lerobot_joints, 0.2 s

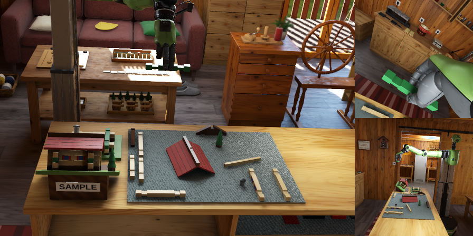R joints 72 69 25 -74 31, 327 -847 508, 3 -1 -100, -6 -100 1, 14, tips 15 33 124, 24 61 125, 6 61 125, -10 43 56. Torso joints 909. Base. Camera 201 -2124 1036, 12 87 -49, 99 -9 8
{"j1.pos": 71.8, "j2.pos": 69.2, "j3.pos": 25.3, "j4.pos": -74.5, "j5.pos": 31.3, "grip.pos": 14, "thumb_x.pos": 14.7, "thumb_y.pos": 32.5, "thumb_z.pos": 124.3, "index_x.pos": 23.5, "index_y.pos": 61.2, "index_z.pos": 125.2, "middle_x.pos": 6.1, "middle_y.pos": 60.9, "middle_z.pos": 125.3, "ring_x.pos": -9.8, "ring_y.pos": 43.0, "ring_z.pos": 55.8, "t1.pos": 908.6, "forward.pos": 0.0, "left.pos": 0.0, "turn_left.pos": 0.0}

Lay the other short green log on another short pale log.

{"j1.pos": 71.9, "j2.pos": 69.3, "j3.pos": 25.3, "j4.pos": -74.5, "j5.pos": 31.2, "grip.pos": 0, "thumb_x.pos": 15.3, "thumb_y.pos": 44.6, "thumb_z.pos": 120.9, "index_x.pos": 22.6, "index_y.pos": 55.3, "index_z.pos": 123.4, "middle_x.pos": 5.9, "middle_y.pos": 55.0, "middle_z.pos": 122.7, "ring_x.pos": -9.8, "ring_y.pos": 42.2, "ring_z.pos": 56.5, "t1.pos": 908.6, "forward.pos": 0.0, "left.pos": 0.0, "turn_left.pos": 0.0}
